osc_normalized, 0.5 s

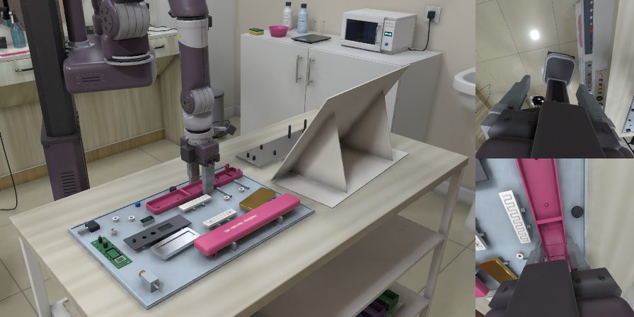R 177 -451 24, 0 0 -100, -40 92 0, 45. L 333 107 236, 0 0 -100, 0 -100 0, 94. Base. Camera -70 -1414 572, 30 85 -43, 94 -34 0

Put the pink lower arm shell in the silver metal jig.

[0.000, -0.001, 0.100, 0.000, 0.000, 0.000, 0.26, 0.000, 0.000, 0.000, 0.000, 0.000, 0.000, -1.00, 0.000, 0.000, 0.000]
